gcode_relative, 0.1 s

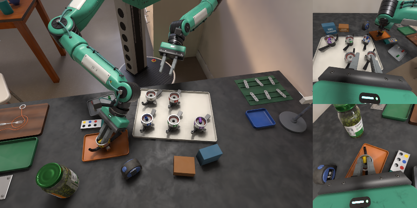R 557 -773 66, -5 -70 -71, -100 8 -1, 14. L 552 -399 149, 31 -81 -50, -93 -37 1, 34. Camera 902 -853 655, -41 46 -79, 74 67 0

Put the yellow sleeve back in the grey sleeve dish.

T1 G91 G1 X0.0 Y0.0 Z0.0 A0.0 B0.0 C0.0 S0.2
